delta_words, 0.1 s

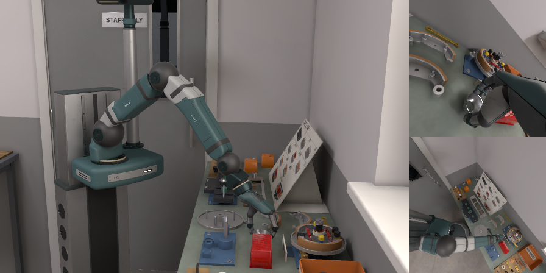R 181 619 1320, 0 100 0, 83 0 -55, 44, tips 15 16 125, 24 74 125, 6 74 126. Base. Camera 627, 0 23 97, 100 -1 0

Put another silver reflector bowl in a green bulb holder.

R right 0 close 16t500509499i500498500m500497499 B500500500
